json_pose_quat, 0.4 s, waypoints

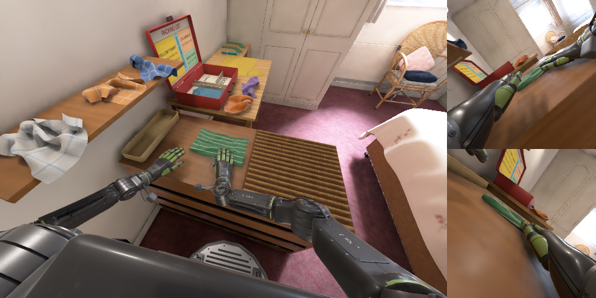R 507 121 644, 50 13 -86, 85 11 51, 30, tips 56 104 74, 27 143 97, 4 154 102, -18 144 99, -40 122 85. L 419 319 703, 46 -23 -86, -82 28 -51, 30, tips 55 -104 74, 27 -143 97, 4 -153 102, -18 -144 98, -40 -123 85. Base. Head 12 50. Camera 96 19 1314, 63 13 -77, 21 -98 0
{"right": {"position": [0.507, 0.121, 0.644], "rotation": [0.152, 0.630, 0.730, 0.218], "gripper": 0.030, "thumb": [0.056, 0.104, 0.074], "index": [0.027, 0.143, 0.097], "middle": [0.004, 0.154, 0.102], "ring": [-0.018, 0.144, 0.099], "little": [-0.040, 0.122, 0.085]}, "left": {"position": [0.419, 0.319, 0.703], "rotation": [0.126, -0.553, 0.790, -0.232], "gripper": 0.030, "thumb": [0.055, -0.104, 0.074], "index": [0.027, -0.143, 0.097], "middle": [0.004, -0.153, 0.102], "ring": [-0.018, -0.144, 0.098], "little": [-0.040, -0.123, 0.085]}, "base": [0.000, 0.000, 0.000], "head": [0.208, 0.872]}

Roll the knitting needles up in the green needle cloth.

{"right": {"position": [0.508, 0.121, 0.643], "rotation": [0.148, 0.630, 0.731, 0.216], "gripper": 0.029, "thumb": [0.055, 0.104, 0.074], "index": [0.027, 0.143, 0.096], "ring": [-0.019, 0.147, 0.092]}, "left": {"position": [0.419, 0.320, 0.703], "thumb": [0.056, -0.104, 0.073], "index": [0.026, -0.143, 0.096], "little": [-0.039, -0.122, 0.085]}, "head": [0.206, 0.872]}
